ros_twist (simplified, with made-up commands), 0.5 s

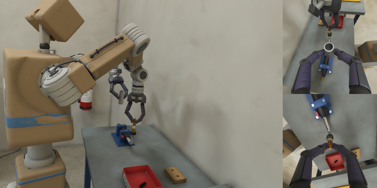R 416 -113 187, 0 -1 -100, 81 -58 0, 4, tips 0 -10 144, 0 11 145. L 425 57 267, -4 -71 -71, -100 5 0, 19, tips 0 17 145, 0 -18 145. Base. Camera -128 -883 537, 58 79 -22, 81 -57 10

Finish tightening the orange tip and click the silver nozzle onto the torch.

right_twist: {linear: {x: 0.000, y: 0.001, z: -0.001}, angular: {x: 0.01, y: 0.00, z: -2.00}}
right_gripper: {position: 0.000}
right_thumb: {thumb_x: 0.000, thumb_y: 0.000, thumb_z: 0.000}
right_index: {index_x: 0.000, index_y: 0.000, index_z: 0.000}
left_twist: {linear: {x: -0.001, y: 0.000, z: 0.000}, angular: {x: 0.00, y: 0.00, z: 0.00}}
left_gripper: {position: 0.004}
left_thumb: {thumb_x: 0.000, thumb_y: 0.000, thumb_z: 0.000}
left_index: {index_x: 0.000, index_y: 0.000, index_z: 0.000}
cmd_vel: {linear: {x: 0.000, y: 0.000}, angular: {z: 0.000}}
